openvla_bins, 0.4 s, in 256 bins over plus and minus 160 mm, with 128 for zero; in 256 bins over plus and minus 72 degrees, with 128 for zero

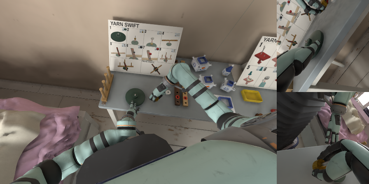R 101 38 689, -3 49 87, -89 37 -24, 20, tips 12 22 104, 19 54 105, 4 56 105. L -45 142 690, -17 44 88, -19 86 -47, 24, tips 46 -87 63, 21 -119 83, 3 -129 85. Base. Camera 671, 4 -49 -87

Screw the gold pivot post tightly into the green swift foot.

85 111 124 129 115 105 18 128 128 128 128 128 128 128 128 128 128 128 128 128 128 128 76 128 128 128 128 128 128 128 128 129 128 128 128
